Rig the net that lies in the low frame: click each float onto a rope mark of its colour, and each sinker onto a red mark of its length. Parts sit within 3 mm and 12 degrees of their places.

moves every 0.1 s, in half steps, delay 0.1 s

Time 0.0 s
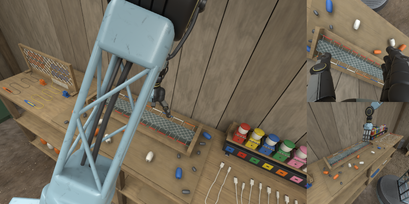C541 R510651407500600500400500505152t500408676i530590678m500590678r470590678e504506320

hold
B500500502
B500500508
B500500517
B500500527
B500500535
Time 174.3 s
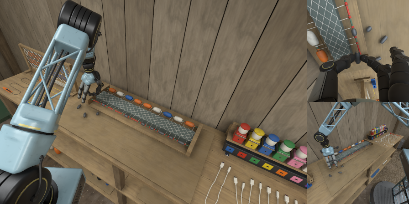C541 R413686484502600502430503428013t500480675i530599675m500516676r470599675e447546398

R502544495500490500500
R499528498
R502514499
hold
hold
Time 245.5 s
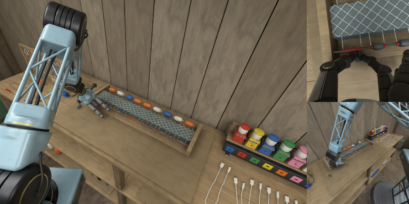C541 R411707478523591534576505436016t500479675i530623658m500518677r470622659e432547401

Rt500506498i500492506m500491497r500492506
Rt500504499i500492506m500495499r500492506
Ri500492506m500497499r500492506
Ri500492505r500492505
Ri500492505r500492505
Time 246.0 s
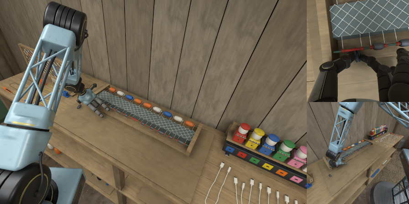C541 R411707478523591534576505436015t500479675i530611668m500517677r470611668e432547401

Ri500493504r500493504
Ri500494503r500494503
R500500496r500496502
R499498494
R497498490
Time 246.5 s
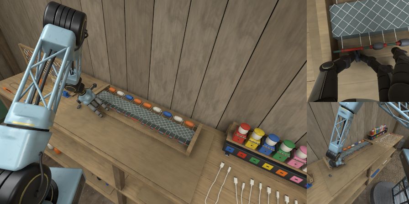C541 R411706477523591534576505436015t500479675i530602672m500518677r470602672e432546401

R495496487
R493494483
R492492481i500501500m500495499
R492492481
R493494483
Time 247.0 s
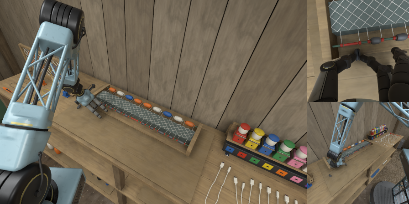C541 R410705473523591534576505436010t500482675i530603672m500515677r470602672e430544400

R494494485t500502500m500497500e502494495
R497496490t500503500i500498501m500496499r500499501
R500498496t500500502i500522485m500502502r500523485
Rt500499501m500501501r500522485
Rt500503499i500513491m500495499r500513491
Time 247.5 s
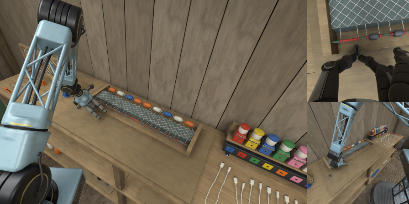C541 R409704471523591534576505436005t500484675i530613666m500512677r470613666e430542399

Rt500500501i500506495m500502501r500507494
Rt500499500i500503497
hold
Rt500497500m500504500r500501499
R500496500t500495500m500506500
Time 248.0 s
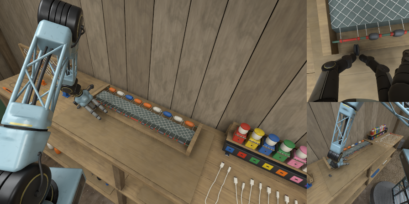C541 R409704471523591534576505436007t500483676i530624657m500514678r470625657e430542399

R501494502t500492500m500509500
R503492505497502499500t500491500m500509500
R504494512494504501500
R505494513494504501500
R505498513494504501500
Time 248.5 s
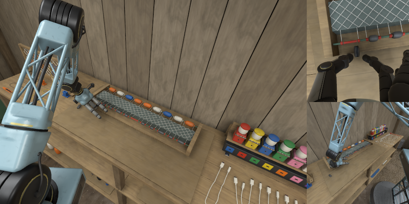C541 R410703473523592531575503434028t500473676i530625657m500524678r470624657e432543399

R506502515
R509508513
R507512510
R506512506
R502512504
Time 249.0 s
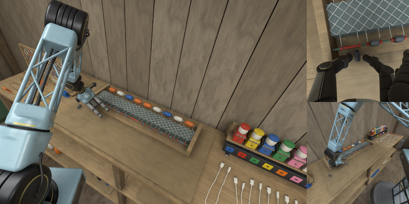C541 R411705476524593529574502433029t500473676i530625657m500525678r470624657e434546401

R502512504
R501508502
R503506501
R503504501
hold
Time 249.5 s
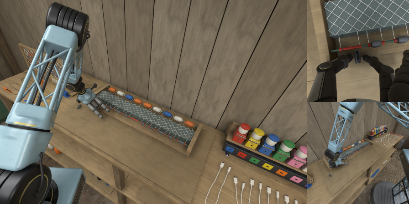C541 R412707476523593529574502433029t500473676i530625657m500525678r470624657e433547402

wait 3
Rt500502500m500498500
Rt500505500m500495500
Rt500509500m500492500
Rt500501500m500499500
Rt500504499i500497503m500494498r500498502
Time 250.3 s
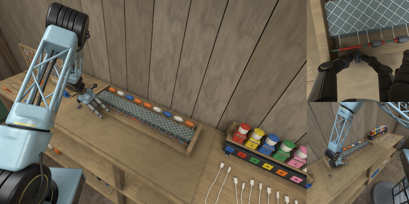C541 R412707476523593529574503433019t500477676i530625657m500519678r470624657e433547401

Rt500508498i500493506m500488496r500493506
Rt500510497i500493506m500486495r500493506
Ri500492506r500492506
Rt500509497i500492506r500492506
Ri500492506r500492506
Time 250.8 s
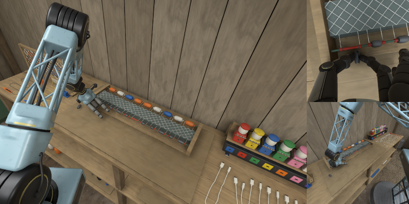C541 R412707476523593529574503433013t500479675i530616664m500515676r470616664e433547402

Ri500492505r500492505
Ri500492505r500492505
R500502500i500492505r500492505
R500500500i500492505r500492505
R500496500i500492504m500489496r500492504
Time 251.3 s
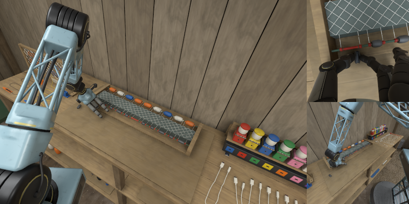C541 R412707476523593529574503433013t500479675i530603673m500515676r470603673e433547402

R499492498t500508498m500490497
R497490495t500505499i500496502m500494499r500496502
R494492485498506501500t500503499m500497499
R490496473496512505500t500502499i500502499r500502499
R488496465494516506500t500503499i500503498m500496499r500503498
